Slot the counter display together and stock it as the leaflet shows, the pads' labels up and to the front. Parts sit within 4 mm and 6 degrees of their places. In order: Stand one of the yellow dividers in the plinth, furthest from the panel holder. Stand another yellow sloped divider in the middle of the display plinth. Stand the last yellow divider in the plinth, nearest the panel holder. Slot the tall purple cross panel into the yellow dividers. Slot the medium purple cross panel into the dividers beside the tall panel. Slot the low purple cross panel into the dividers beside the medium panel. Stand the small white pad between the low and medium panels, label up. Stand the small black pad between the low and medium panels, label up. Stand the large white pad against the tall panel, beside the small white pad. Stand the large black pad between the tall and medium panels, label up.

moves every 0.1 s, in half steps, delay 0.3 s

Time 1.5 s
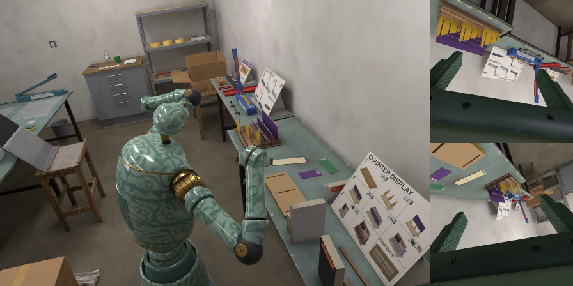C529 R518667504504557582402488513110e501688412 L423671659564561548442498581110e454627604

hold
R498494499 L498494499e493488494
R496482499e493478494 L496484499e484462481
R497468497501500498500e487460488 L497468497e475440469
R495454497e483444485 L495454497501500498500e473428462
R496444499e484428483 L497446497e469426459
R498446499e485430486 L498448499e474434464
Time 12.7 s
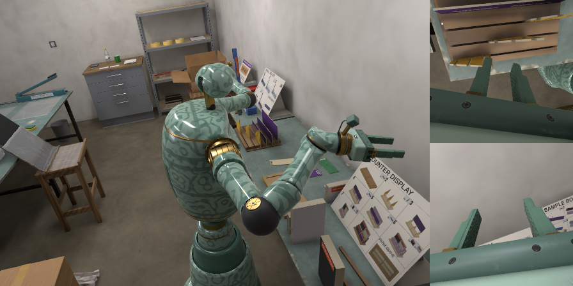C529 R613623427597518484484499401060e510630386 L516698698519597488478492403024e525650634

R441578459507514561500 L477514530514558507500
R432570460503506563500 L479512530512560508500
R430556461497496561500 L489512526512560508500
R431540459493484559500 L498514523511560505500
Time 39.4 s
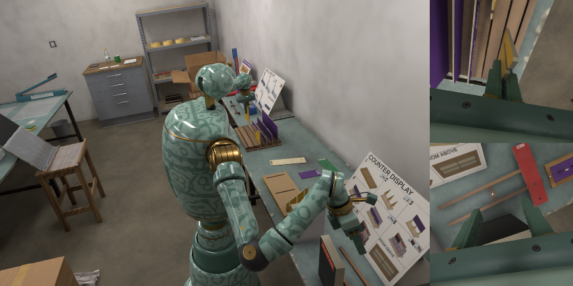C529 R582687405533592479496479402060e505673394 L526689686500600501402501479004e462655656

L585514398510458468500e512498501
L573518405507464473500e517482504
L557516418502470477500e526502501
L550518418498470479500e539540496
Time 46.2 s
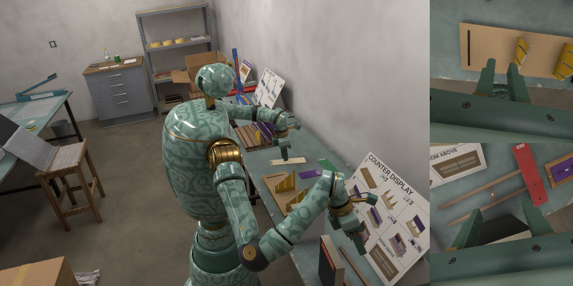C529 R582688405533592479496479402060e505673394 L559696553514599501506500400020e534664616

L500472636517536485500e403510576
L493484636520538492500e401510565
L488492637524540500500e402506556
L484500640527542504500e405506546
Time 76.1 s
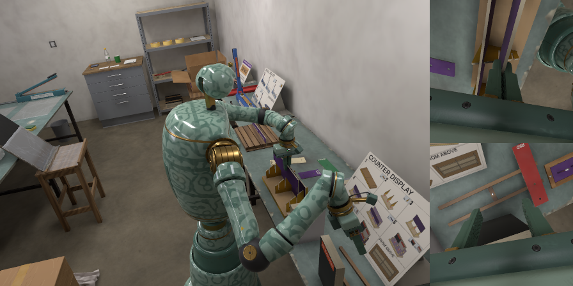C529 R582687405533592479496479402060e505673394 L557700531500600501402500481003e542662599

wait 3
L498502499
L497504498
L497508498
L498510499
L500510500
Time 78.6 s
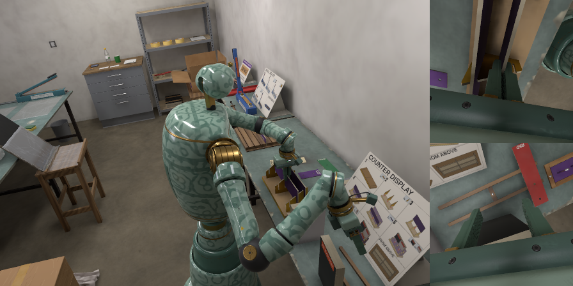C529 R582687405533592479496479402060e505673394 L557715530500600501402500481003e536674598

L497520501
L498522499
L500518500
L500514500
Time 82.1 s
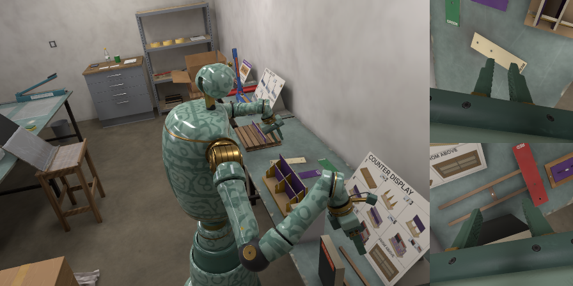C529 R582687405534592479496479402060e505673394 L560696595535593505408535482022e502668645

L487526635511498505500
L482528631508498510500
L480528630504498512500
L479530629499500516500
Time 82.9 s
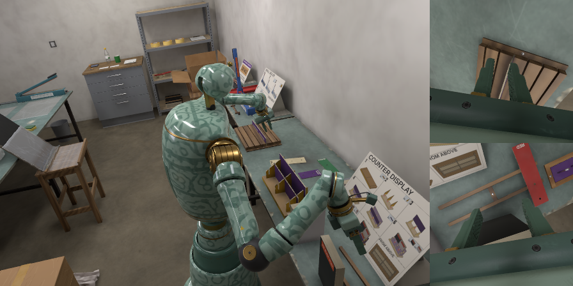C529 R582687405533592479496479402060e505673394 L553708650523596515405525483022e470650658

L474532608487500523500
L477524582489500519500
L486516551493500514500
L493508527
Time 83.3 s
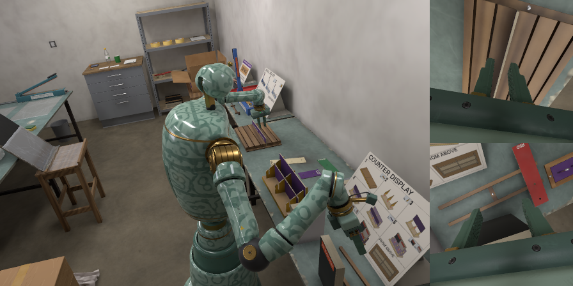C529 R582687405533592479496479402060e505673394 L547714676508600506402509481022e471652658

hold
hold
hold
hold
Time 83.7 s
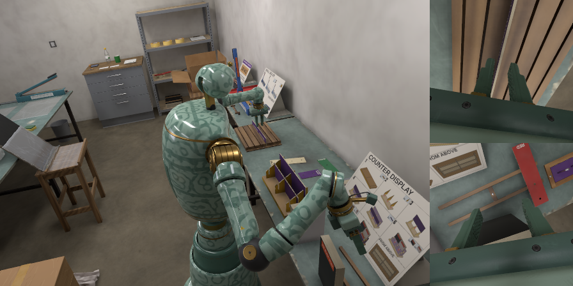C529 R582687405533592479496479402060e505673394 L544718686499600500402499481022e478657656

hold
L501500498
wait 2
L500514500
L500530500497500501500
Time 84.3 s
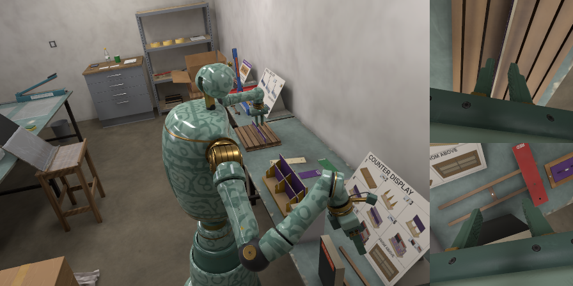C529 R582687405533592479496479402060e505673394 L544718686499600501402499481022e479657656

L498550499
L499558502500500500500
L497550501
L497532501501500498491
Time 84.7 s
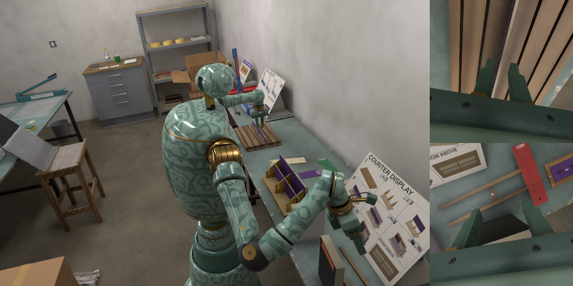C529 R582687405533592479496479402060e505673394 L544722686499600500402499481022e479659655

L500514500
L500504500500500500500
hold
L500498500500500500487
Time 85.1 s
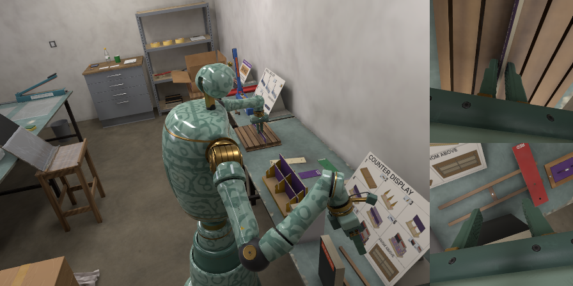C529 R582687405533592479496479402060e505673394 L544731686499600500402499481013e481663653

hold
L500496500
L500484500
L500464500
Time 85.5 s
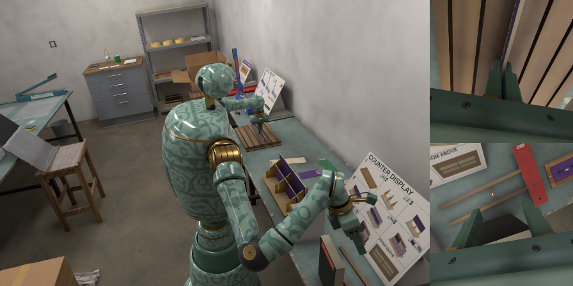C529 R582687405533592479496479402060e505673394 L544731686499600500402499481003e481664653

L499430497
L502404490501500498500
L508390467505500493500
L518392442509500487500
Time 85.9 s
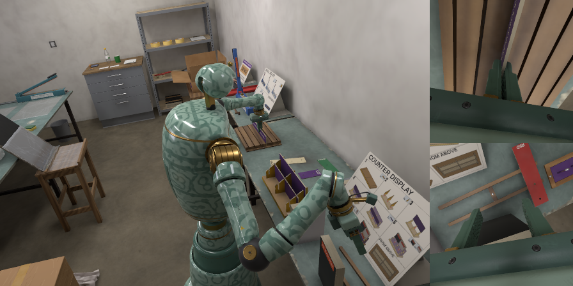C529 R582687405533592479496479402060e505673394 L544726686499600500402499481003e480662654

L526418413514500480500
L532448391514500476500
L535472376515502474500
L534484370513502475500
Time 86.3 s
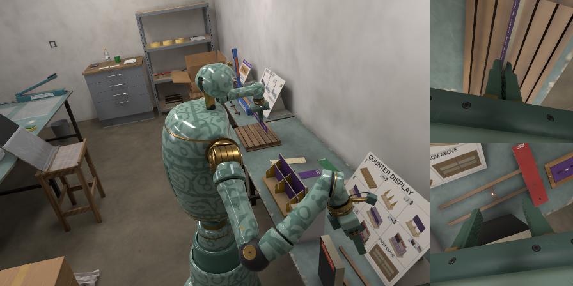C529 R582687405533592479496479402060e505673394 L547705678506600506402507481003e474652657

L530492370509502477500
L523492368504502481500
L519490364499502484500
L514488364495502489500
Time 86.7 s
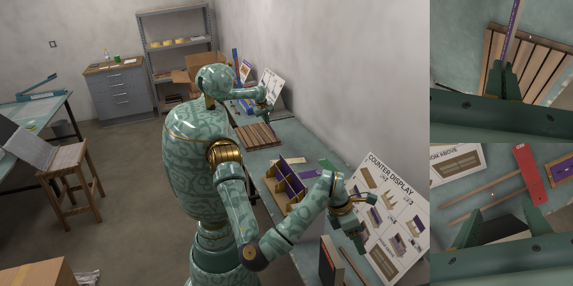C529 R582687405533592479496479402060e505673394 L554699653523596517405526484003e470647658

L510486363490502493500
L507486366486502495500e574552471
L504486364485502497500e583544465
L501486362486502500500e592534459
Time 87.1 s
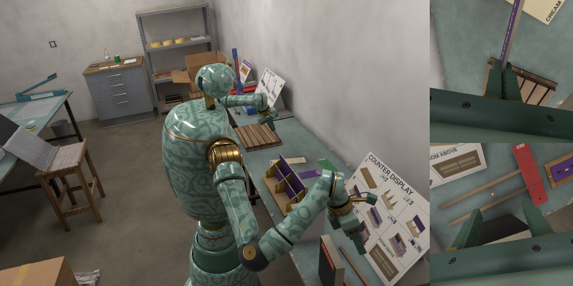C529 R582687405533592479496479402060e505673394 L558697625533593516408536485003e478656656

L499484365486502503500e599518452
L494484365488502506500e606506445
L489482366490502510500e612488437
L485482368493502514500e616470424
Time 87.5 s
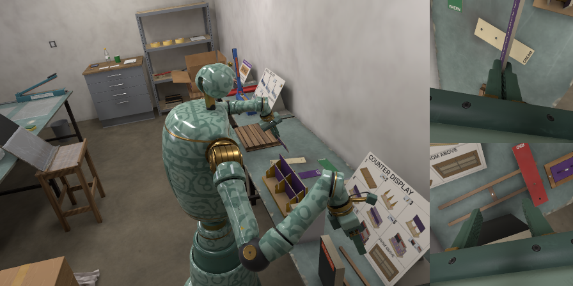C529 R582687405533592479496479402060e505673394 L559695597535593507408536482003e495665649

L481482370495502518500e613456418
L476480369497500522500e607448406
L472482369499500526500e596448394
L470490372498500528500e576462387
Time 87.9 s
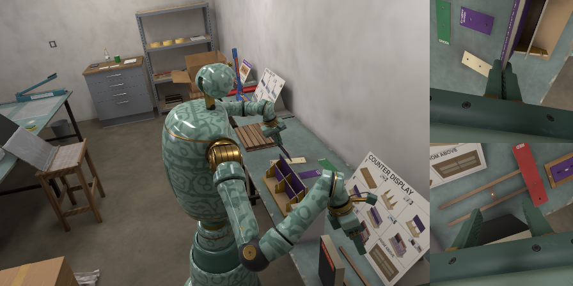C529 R582688405533592479496479402060e505673394 L557691569528596501406528482003e519663636

L471520380499500526500e552498390
L475552395498498523500e528536400
L482582427497498518500e501574432
L492594463e478590465
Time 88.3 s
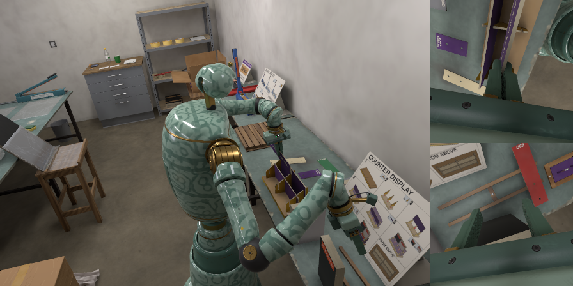C529 R582687404533592479496479402060e505673394 L551690539509600502402509482003e541653608

L496580488e472578488
L497554498497500501500
L499526502
L500510500
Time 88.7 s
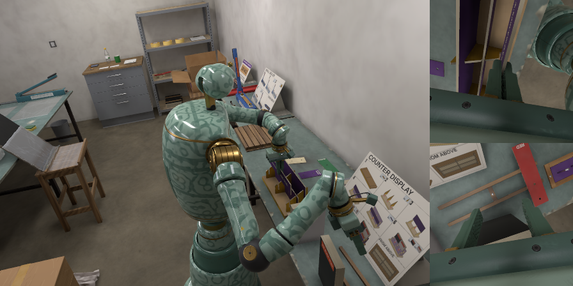C529 R582687405533592479496479402060e505673394 L549707529501600502402501482003e539668598

hold
hold
hold
hold
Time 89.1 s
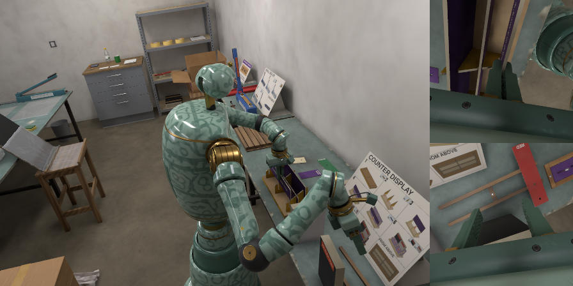C529 R582687405533592479496479402060e505673394 L549711529501600501402501482003e538671598

hold
hold
hold
L499498502
hold
L499498502
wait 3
L500504500
L501508498
L499512497
L498512499
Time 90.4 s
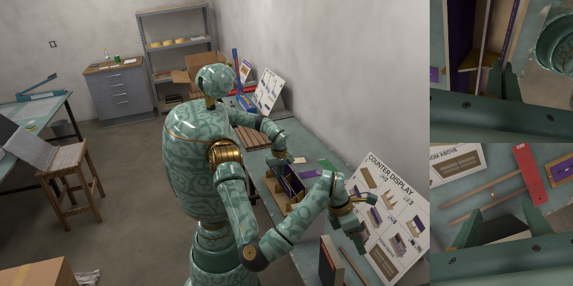C529 R582687405533592479496479402060e505673394 L549710529501600501402501482003e538671599

L497510501
L499510502
L500510500
L498510499
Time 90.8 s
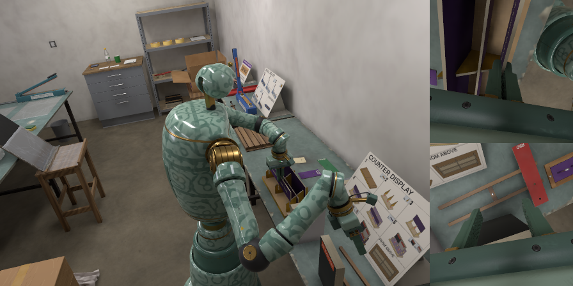C529 R582688405533592479496479402060e505673394 L549713529501600501402501482003e537673598

L498510499
L500512500
L500510500
L499510502
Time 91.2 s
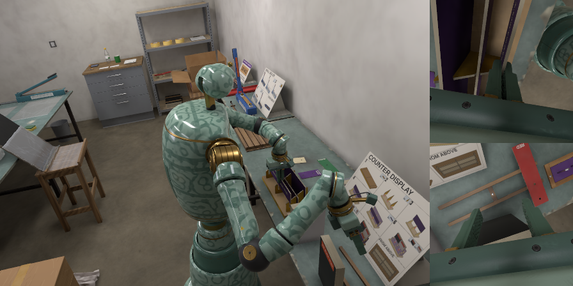C529 R582687405533592479496479402060e505673394 L549715529501600501402501482003e536675598

L499510502
L500512500
L500510500
L498510499e491514496
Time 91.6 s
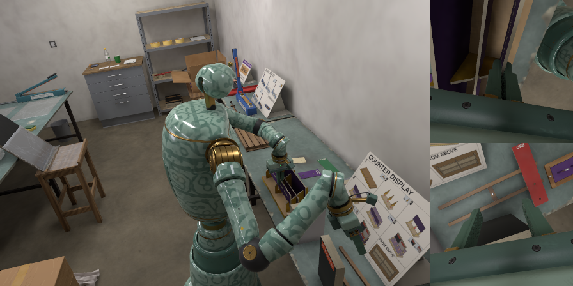C529 R582687405533592479496479402060e505673394 L549718529501600501402501482003e535676598

L500510500500498500500
L500512500
L499510502
L499510502
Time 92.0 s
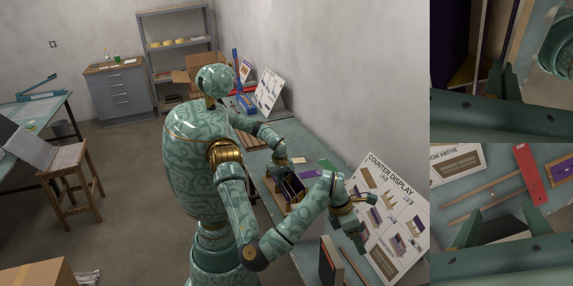C529 R582687405533592479496479402060e505673394 L549721529501600501402501481003e533679598

L500510500
L498512499
L500510500
L500510500
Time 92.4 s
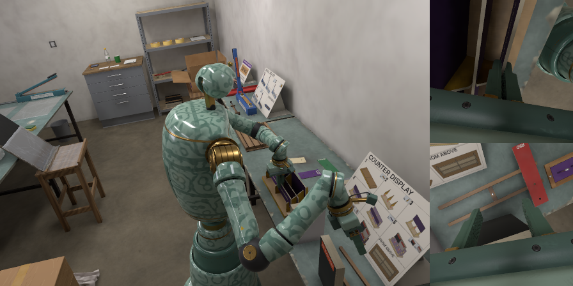C529 R582687405533592479496479402060e505673394 L549723529500600501402501481003e532681598

L500510500
L498512499
L500510500
L499510502
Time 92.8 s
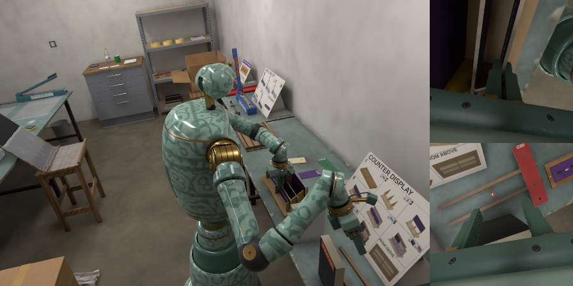C529 R582687405533592479496479402060e505673394 L549725529500600501402501481003e531682597

L499510502
L500510500
hold
hold
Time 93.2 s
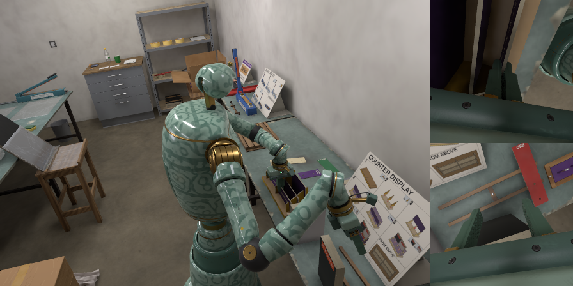C529 R582687405533592479496479402060e505673394 L549728529501600501402501481003e529684597

hold
L499500502500500500516
hold
hold
L500500500
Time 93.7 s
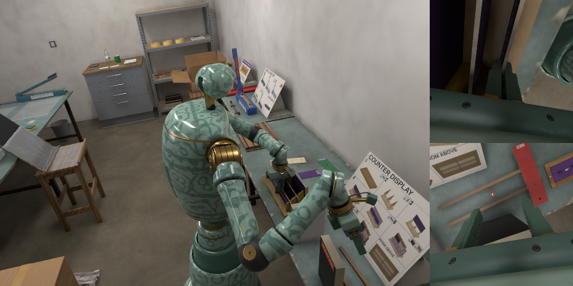C529 R582687405533592479496479402060e505673394 L549728529501600501402501481003e529685597

L500494500
L498480499
L500456500e520474502
L500428500e534452504
L509406497496494495506e541434507
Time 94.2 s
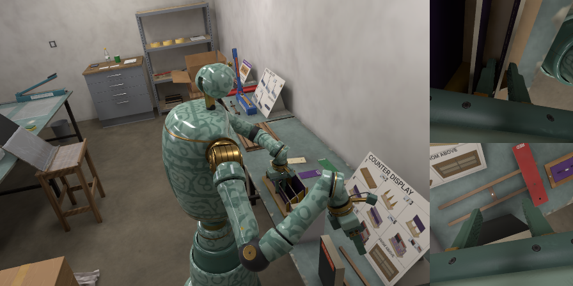C529 R582688405533592479496479402060e505673394 L549728529500600501402501481019e529685597

L525398493488482489500e536434511
L540406489481470482510e523452513
L552432485475462476500
L560454483474456475508
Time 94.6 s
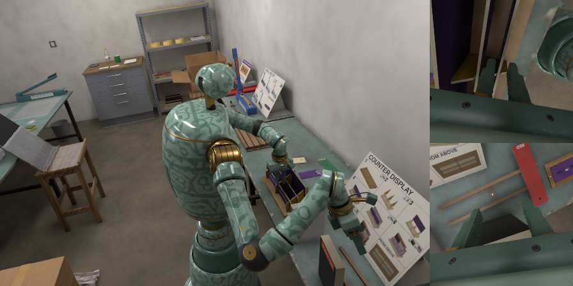C529 R582687405533592479496479402060e505673394 L550715529502600500402502480023e535675598

L565468484473454479500
L567474483474452482500e493520493
L570482483475448487500e494522484
L570492483476446496500e497516476
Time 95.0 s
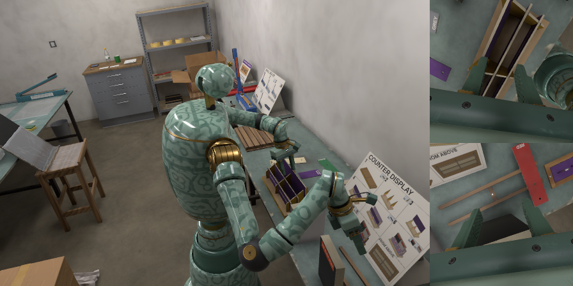C529 R582687405533592479496479402060e505673394 L561699525522596485414512450041e537670601

L570500483479446502500e501510471
L572510484482444505500e503508463
L572520487485444504500
L572530487491442503500
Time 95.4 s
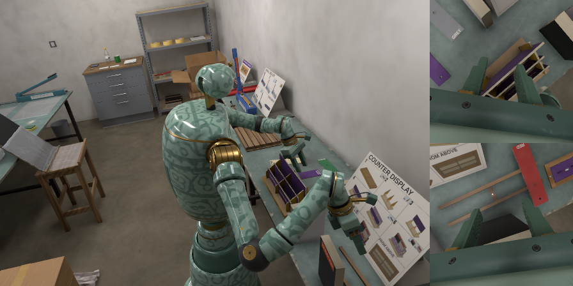C529 R582687405533592479496479402060e505673394 L574696522534592480435508424041e537673598

L572540487496440502500
L568546489500444500500
L559548492504450498500
L548542494506458499500
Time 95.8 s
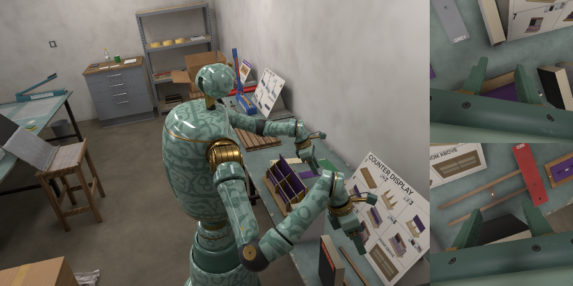C529 R582687405533592479496479402060e505673394 L589699519539591485471497404041e538674589

L532532496506470499500
L517518497503482499500
L506508499
hold
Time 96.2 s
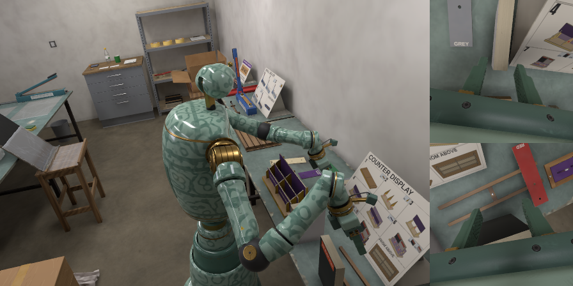C529 R582687405533592479496479402060e505673394 L602708518541591502507499400041e539672576

hold
L503508502
L510520502
L515532503
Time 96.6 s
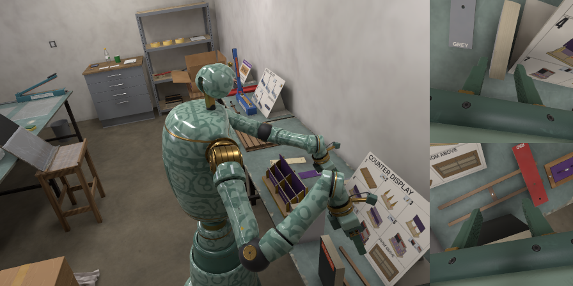C529 R582687405533592479496479402060e505673394 L605711517541591506515500401041e539671572

L518536503
L515530503
L510520502501500498494
L504510501
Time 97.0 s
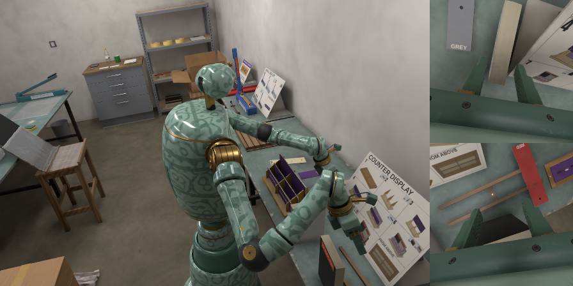C529 R582688405533592479496479402060e505673394 L607716518541591506515500401041e539672570

hold
hold
L500498500500500500485
hold
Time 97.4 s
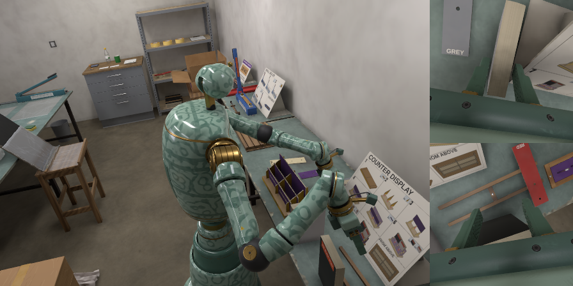C529 R582688405533592479496479402060e505673394 L609719518542591507515500401035e539672569

hold
hold
L499496502
L497486501
L494468501500502500500
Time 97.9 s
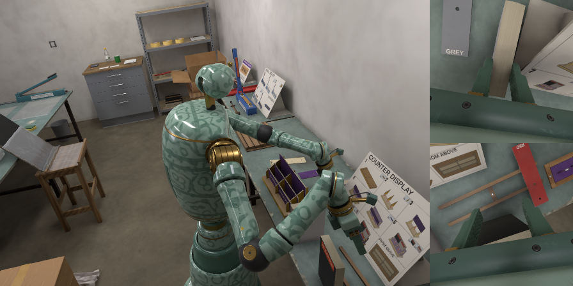C529 R582688405533592479496479402060e505673394 L609719518542591507515500401026e539672569

L482442505497508501500
L465420508494516501500
L446406511493524503500e506496558
L432400514493530503500e507490563
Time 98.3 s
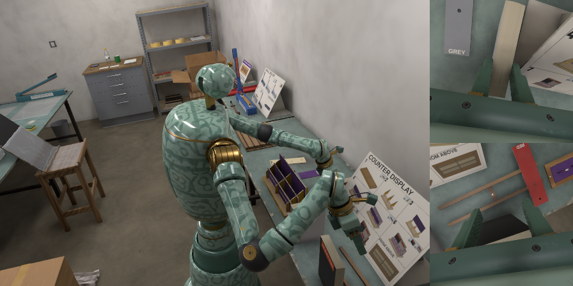C529 R582688404533592479496479402060e505673394 L608715518541591506514500401026e539671570

L425400516493534503500
L423398517496536502500
L419402515500542500500
L415406514506548499500
